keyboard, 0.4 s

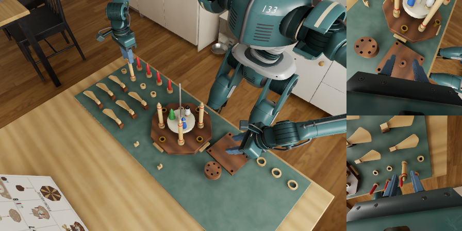R -221 698 845, 1 100 0, -63 1 78, 34. L 170 763 452, -53 78 32, 50 -2 87, 46. Base. Camera 833, -4 79 61, 100 5 0

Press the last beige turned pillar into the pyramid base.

R> f19
